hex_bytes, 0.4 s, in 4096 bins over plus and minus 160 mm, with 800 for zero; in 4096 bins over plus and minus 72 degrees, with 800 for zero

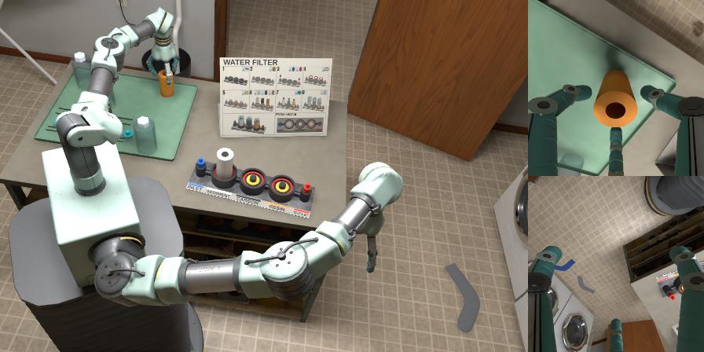R 324 1000 615, 0 100 0, -39 0 92, 142, tips 0 -82 147, 71 41 147, -71 41 147. L -275 1218 1472, 0 100 0, 63 0 78, 72, tips 0 44 146, 38 -22 146, -38 -22 147. Base. Camera 1321, 7 78 63, 100 -9 0

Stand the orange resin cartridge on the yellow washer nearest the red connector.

8008008008008008000008008008008008008008008008008038008188008008007E9800800800800800800800800800800800800
